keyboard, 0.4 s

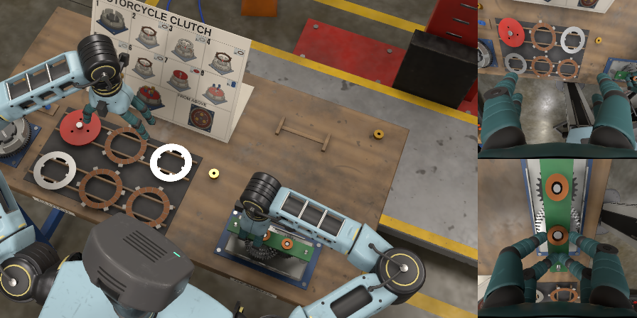R 56 1375 495, -1 100 1, -39 0 -92, 28, tips 18 -21 131, 19 23 131, -19 8 130, -19 -5 130. L -242 1158 664, 0 100 0, 96 0 -29, 112, tips 19 66 131, 19 -66 131, -19 -66 131, -19 66 131. Base. Camera 1466, 1 90 44, 100 -1 0

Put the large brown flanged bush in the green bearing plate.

R> z13 thumb 0 -4 0 index 0 4 0 middle 0 26 0 ring 0 -30 -1
